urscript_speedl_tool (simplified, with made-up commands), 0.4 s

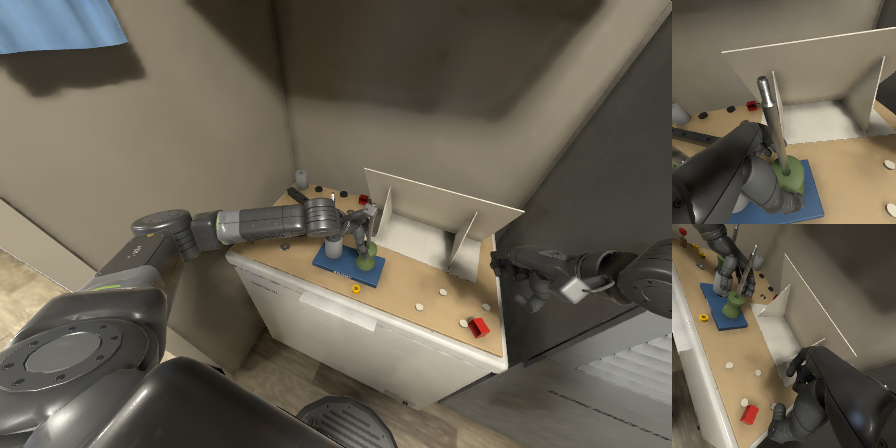R 342 407 234, 0 100 0, -17 0 99, 26, tips 16 18 107, 17 75 108, 6 43 74, -10 40 66, -21 39 60. L 94 489 424, 46 88 -13, -24 -2 -97, 70, tips 15 -4 125, 21 -89 125, 4 -90 125, -12 -89 122, -27 -92 108. Base. Head 23 44. Camera 1481, 0 70 72, 100 0 0

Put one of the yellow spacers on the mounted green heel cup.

right: speedl(in_tool([0.000, 0.000, 0.000, 0.00, 0.00, 0.00]), a=5)
right: rq_move(186)
right: set_thumb([0.000, 0.000, 0.000])
right: set_index([0.000, 0.000, 0.000])
right: set_middle([0.000, 0.000, 0.000])
right: set_ring([0.000, 0.000, 0.000])
right: set_little([0.000, 0.000, 0.000])
left: speedl(in_tool([0.097, 0.004, -0.180, 0.00, 0.00, 0.00]), a=5)
left: rq_move(68)
left: set_thumb([0.000, 0.000, 0.000])
left: set_index([0.000, 0.000, 0.000])
left: set_middle([0.000, 0.000, 0.000])
left: set_ring([0.000, 0.000, 0.000])
left: set_little([0.000, 0.000, 0.000])
set_base([0.000, 0.000, 0.000])
set_head([0.00, 0.00])
